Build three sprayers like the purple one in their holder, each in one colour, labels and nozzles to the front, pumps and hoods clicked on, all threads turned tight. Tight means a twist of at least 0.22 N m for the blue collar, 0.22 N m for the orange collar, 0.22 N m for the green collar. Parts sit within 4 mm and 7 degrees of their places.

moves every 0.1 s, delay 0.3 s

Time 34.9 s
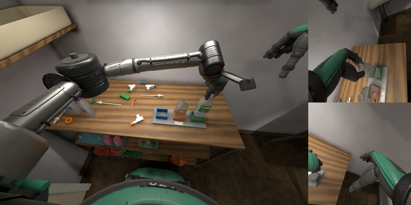C552 R598545328501600500527499596096t515488623i521606624m504606625r487607622l472604602e627533235 L559580325499600501417500445018t515472624i523438625m506439625r490457556l478458551e454540306

L500521500
L500514500e499503500
L500507499
hold
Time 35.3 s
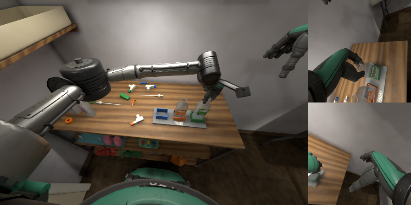C552 R598545328501600500527499596096t515488623i521606624m504606625r487607622l472604602e627533235 L559589326498600500419499441018t515472624i523438625m506439625r490457556l478458551e455544305

hold
hold
Lt501487496i499506498m500506498
Lt500496499i500502499m500502499
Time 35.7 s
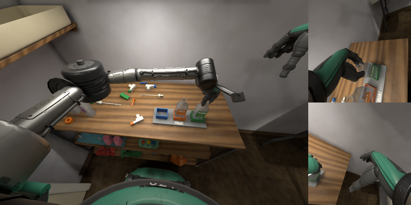C552 R598545328501600500527499596096t515488623i521606624m504606625r487607622l472604602e627533235 L559592325499600500419499441018t515472624i523438625m506439625r490457556l478458551e455544305

Lt500501500i500499500m500499500
Lt500501500i500499500m500499500
Lt500502500i500498500m500498500
Lt500502500i500498500m500498500
Lt500505500i500493500m500493500r500501502l500501501
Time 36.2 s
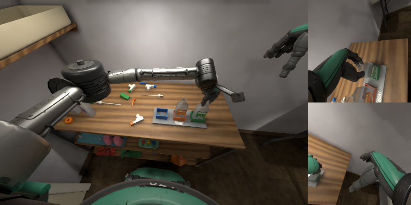C552 R598545328501600500527499596096t515488623i521606624m504606625r487607622l472604602e627533235 L559592325499600500419499441021t515473624i524437625m506437626r490457556l478458551e455544305

Lt500508500i500490500m500490500r501503503l500500503
Lt500505500r500502506l500501504
Lr500501504l501502506
Lr500500503l501502503
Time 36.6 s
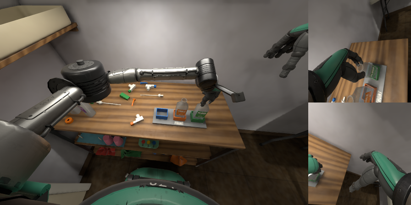C552 R598545328501600500527499596096t515488623i521606624m504606625r487607622l472604602e627533235 L559592325499600500419499441029t515477624i524433625m506433626r490458557l478458551e455544305

Lr500500502
Lr500500502l500500502
Lr500500502
Lr500500502
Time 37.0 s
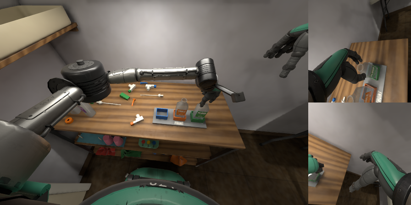C552 R598545328501600500527499596096t515488623i521606624m504606625r487607622l472604602e627533235 L559592325499600500419499441040t514481624i524426625m506426626r490460562l478460557e455544305

Lr500500502l501500501
Lr500500502
L500497500
L500484500l500501501
L499470500500499500500
L495467502498497501500
L487473505496494503500
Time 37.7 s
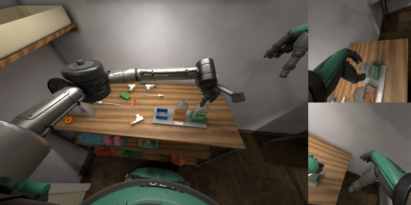C552 R598545328501600500527499596096t515488623i521606624m504606625r487607622l472604602e627533235 L559591325498600500419499441040t514481624i524426625m506426626r490460566l479460559e455543305

L469482512492488505500
L451489517490484506500
L437498520490483506500e458495502
L430503520493483505500
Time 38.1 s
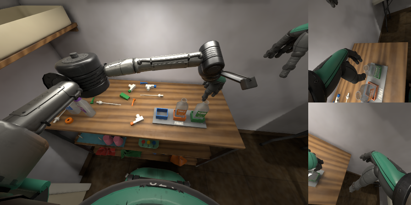C552 R598545328501600500527499596096t515488623i521606624m504606625r487607622l472604602e627533235 L556579326496600496423495437040t514481624i524426625m506426626r490460566l478461560e452538307

L428507518497484505500
L428510516501486505500
L429511515506489505500e445500485
L433511515510491505500e447498481
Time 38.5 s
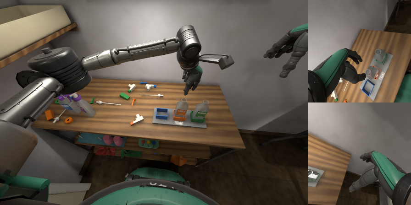C552 R598545328500600500527500596096t515488623i521606624m504606625r487607622l472604602e627533235 L530578334492598483441482421040t514481624i524426625m506426626r490460566l478461560e433537306

L446509512510494504500
L460507509508496504500
L468504507506497503500
L473503507505497503500
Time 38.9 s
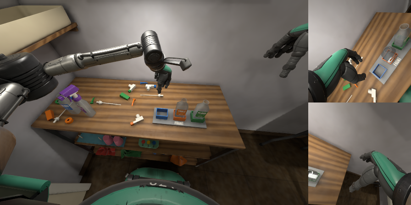C552 R598545328500600500527499596096t515488623i521606624m504606625r487607622l472604602e627533235 L502583340488599491455487412040t514481624i524426625m506426626r490460566l478461560e412538299

L483502504
hold
hold
hold
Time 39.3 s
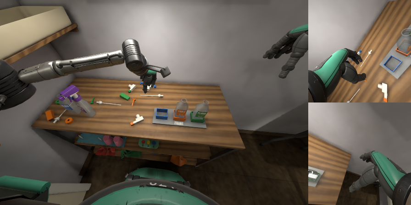C552 R598545328500600500527500596096t515488623i521606624m504606625r487607622l472604602e627533235 L490584343485599499459493409040t514481624i524426625m506426626r490460566l478461560e405538295

hold
hold
B495496500
B486490500
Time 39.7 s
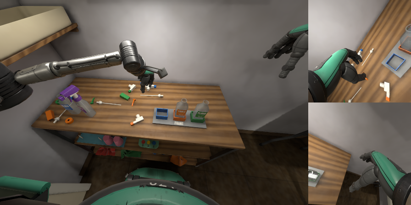C552 R598545328501600500527499596096t515488623i521606624m504606625r487607622l472604602e627533235 L488585344484599499459493409040t514481624i524426625m506426626r490460566l478461560e404538294

B476483501
B467478501
B461474501
L500498498 B457472501
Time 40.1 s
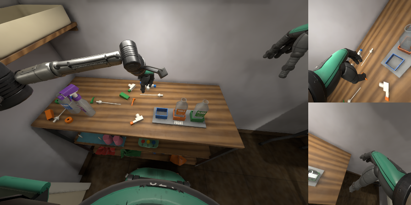C552 R598545328501600500527500596096t515488623i521606624m504606625r487607622l472604602e629532232 L489585343485599499459492409040t514481624i524426625m506426626r490460566l478461560e406538291

B458471501
B460472501
B465476500
B472481500
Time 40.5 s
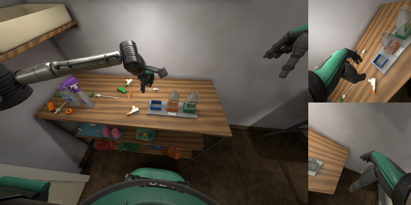C552 R598545328501600500527499596096t515488623i521606624m504606625r487607622l472604602e629533233 L488584344484599499459493409040t514481624i524426625m506426626r490460566l478461560e406538292

B481487500
hold
hold
hold
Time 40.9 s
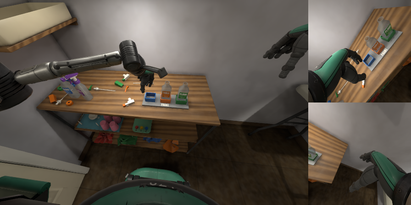C551 R598545328500600501527499596096t515488623i521606624m504606625r487607622l472604602e627533235 L488584344484599500459493409040t514481624i524426625m506426626r490460566l478461560e404538295

hold
hold
hold
hold
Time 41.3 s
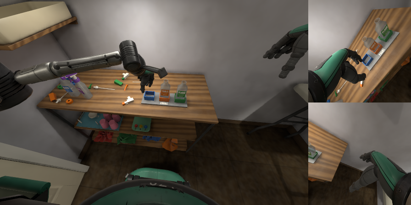C552 R598545328501600500527500596096t515488623i521606624m504606625r487607622l472604602e628533234 L488585344485599499459493409040t514481624i524426625m506426626r490460566l478461560e405538294

hold
hold
L488497501503499505500
L477494501506499510500
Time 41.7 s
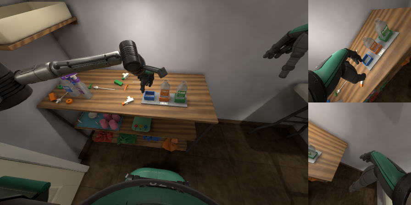C552 R598545328501600501527499596096t515488623i521606624m504606625r487607622l472604602e627533235 L488584344484599499459493409040t514481624i524426625m506426626r490460566l478461560e404538295

L470491502508499514500
L466490502508498515500
L455486504510497519500
L444481505512496524500e484486488
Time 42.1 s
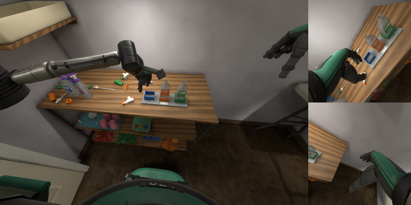C552 R598545328501600500527499596096t515488623i521606624m504606625r487607622l472604602e627533235 L482583344476597504461494408040t514481624i524426625m506426626r490460566l478461560e402537293

L438478507513496525500e481485484
L437478508512495525500
L436479510511495523500
L436479513510494522500
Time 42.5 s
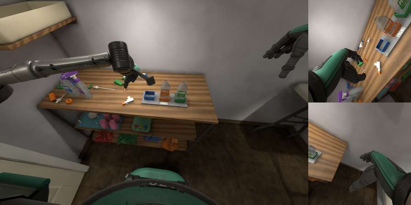C552 R598545328501600500527500596096t515488623i521606624m504606625r487607622l472604602e627533235 L462576346449585516466498406040t514481624i524426625m506426626r490460566l478461560e395532288

L435480515508494520500
L435482516507493518500e482496477
L434483518506492515500e483496477
L434486519505491513500e488499481
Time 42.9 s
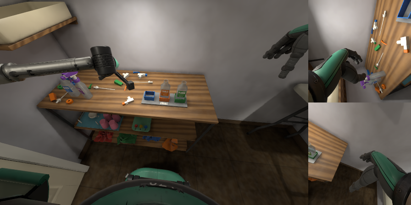C552 R598545328501600500527499596096t515488623i521606624m504606625r487607622l472604602e627533235 L434567351424561522474503404040t514481624i524426625m506426626r490460566l478461560e387530279

L434490522503490509500e490500484
L433494524502489505500e495499491
L433501526500487499500
L435507527499485493500
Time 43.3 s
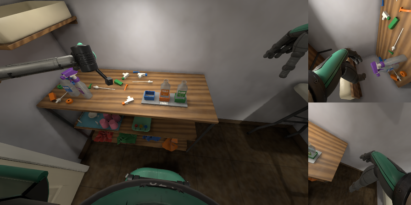C552 R598545328501600500527499596096t515488623i521606624m504606625r487607622l472604602e627532235 L407560358411543516485505401040t514481624i524426625m506426626r490460566l478461560e382529271

L437517528499483485500
L441528527501480478500
L447539524504478471500
L456547520507478467500
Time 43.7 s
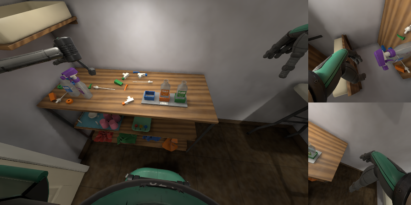C552 R598545328501600500527499596096t515488623i521606624m504606625r487607622l472604602e627533235 L380561368412547498505504400040t514481624i524426625m506426626r490460566l478461560e382530272

L468545514509481469500e512507515
L479538508510484473500
L488527504510487480500
L494519501508489486500
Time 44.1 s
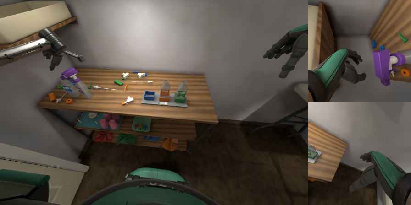C552 R598545328501600500527499596096t515488623i521606624m504606625r487607622l472604602e627533235 L360578376441578478536501407040t514481624i524426625m506426626r490460566l478461560e388533280

L498509501505494492500
L500503501
hold
hold
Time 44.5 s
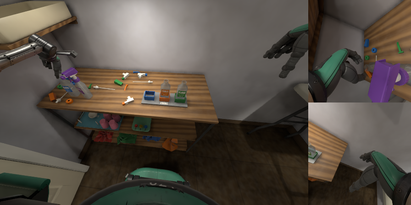C552 R598545328501600500527499596096t515488623i521606624m504606625r487607622l472604602e627533235 L356589377467592480552500414040t514481624i524426625m506426626r490460566l478461560e389535281

L500506499500492501500
L500512500500485500500
L501515501500482500500
L501513500500484500500
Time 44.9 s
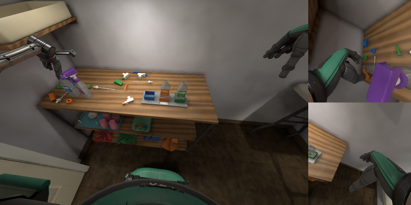C552 R598545328501600500527499596096t515488623i521606624m504606625r487607622l472604602e627533235 L356590377468593480553500415040t514481624i524426625m506426626r490460566l478461560e390535282

L501508499500490501500
hold
hold
L500499500t501497500i500503500m500503500
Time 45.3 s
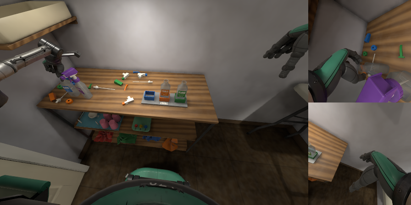C552 R598545328501600500527500596096t515488623i521606624m504606625r487607622l472604602e627533235 L356596377474593473571500430040t514481624i524426625m506426626r490460566l478461560e397538288

Lt501495500i500505500m500506500
hold
Lt500495500i500505500m500506500
Lt500496500i500505500m500506500
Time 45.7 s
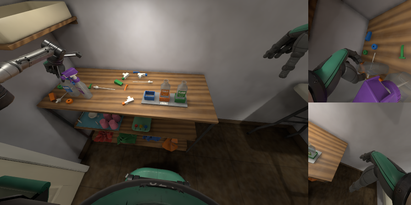C552 R598545328501600500527499596096t515488623i521606624m504606625r487607622l472604602e627533235 L356596377474593473572500430039t515480624i524426625m506426626r490460566l478461560e397538289

Lt500496500i500505500m500506500
Lt500496500i500505500m500506500
Lt500498500i500505500m500506500
Lt499500500i500505500m500500499
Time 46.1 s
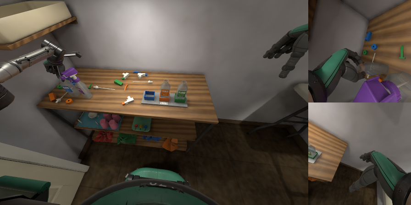C552 R598545328501600500527499596096t515488623i521606624m504606625r487607622l472604602e627533235 L356596377473593473572500430025t515474624i524434625m506435626r490460566l478461560e397538289

Lt500494498i500501499m500503498l500500499
Lt501486496i499503498m500505497r500499498l501499498
Lt502482495i499505498m500508497r500500497l501500497
Lt501487497i499505499m500507498l501499497
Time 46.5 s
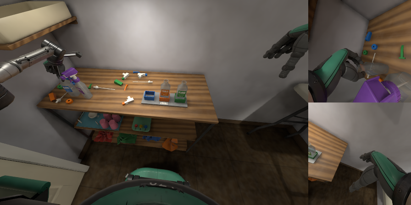C552 R598545328501600500527499596096t515488623i521606624m504606625r487607622l472604602e627533235 L356596377473593473572500430022t515475625i524438626m506438626r490460566l478461560e397538289

Lr500500497
Li499506498r500500497l501500498
Lm499507497l500500498
Lr500500497l500500498
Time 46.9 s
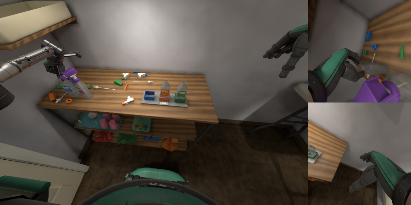C552 R598545328501600500527499596096t515488623i521606624m504606625r487607622l472604602e627533235 L356596377473593473572500430019t516471624i524437625m507438626r490460563l479461557e397538289

L500498500
L500487500t501487497r500499497l500499498
L500477500501500500500
L499476503506500501500
L498481505513500504500r500499498l500499498
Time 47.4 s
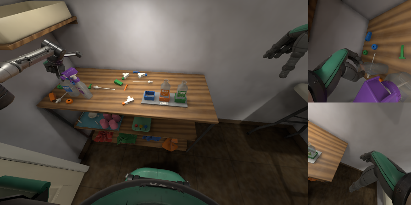C552 R598545328501600500527499596096t515488623i521606624m504606625r487607622l472604602e627533235 L356595377473593473572500430019t516472624i524437625m506438625r490460559l479460554e397538289

L500479512524500508500
L504476517532501510500
L510475517533501510500m500507497r499498499e483498479
L515478514529501509500t500485496i499507498m500508497e489499485
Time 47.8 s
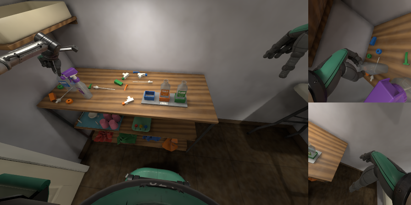C552 R598545328501600500527500596096t515488623i521606624m504606625r487607622l472604602e627533235 L355585380468594490571517432019t516472624i524437625m506438625r490459556l478459551e391535283

L522478512527501508500t500483495e494501492
L530478510526501508500e497504495
L543475507527501508500m500509496e501504500
L555475503527501508500e505505506
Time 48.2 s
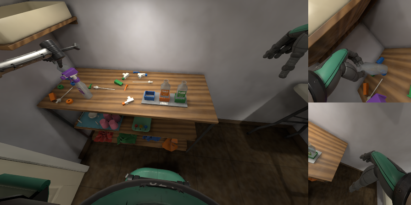C552 R598545328501600500527500596096t515488623i521606624m504606625r487607622l472604602e627533235 L361575388455584530565553447019t515471624i524437625m506438625r490457556l478458551e385535276

L564476499523501507500e509505511
L567480494517501505500e512505515
L568484491510500503500e516503519
L568488489505500502500
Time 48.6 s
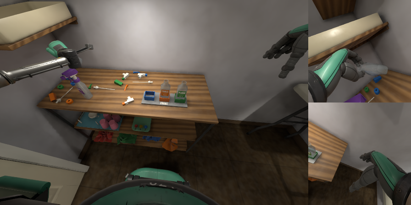C552 R598545328501600500527500596096t515488623i521606624m504606625r487607622l472604602e627533235 L381564391448563558557576469018t515471624i524437625m506438625r490457556l478458551e387537278

L568491487501500501500
L568493486497500500500e524501523
L568495485493499498500e529499525
L568497485490499497500e533499526
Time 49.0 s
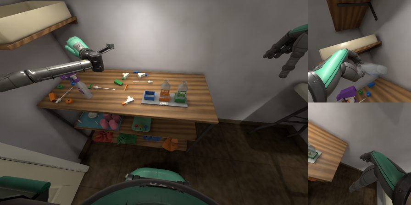C552 R598545328501600500527499596096t515488623i521606624m504606625r487607622l472604602e627533235 L405558387447555564555580477018t515471624i524438625m506438625r490457556l478458551e391538283

L568499484487500496500e536500525
L566502484485500496500e539495524
L554503487485500496500e536471521
L539504490487500497500e531460516
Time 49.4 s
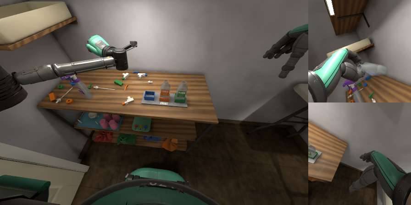C552 R598545328501600500527500596096t515488623i521606624m504606625r487607622l472604602e627533235 L437557380449564557558575468018t515471624i524438625m506438625r490457556l478458551e406538295

L529502492489499497500t502483495i498507498e525465510
L529503492489500497500e526476508
L539507491484500495500e534483509
L552512489476500493500e544485509
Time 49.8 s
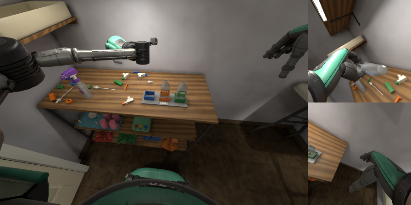C552 R598545328501600500527500596096t515488623i521606624m504606625r487607622l472604602e627533235 L455559375452576544561565455018t515471624i524437625m506438625r490457556l478458551e419526303

L559520488469500491500e555485508
L558525490465500490500e556492504
L545526493468500490500e547504502
L530526495474500492500
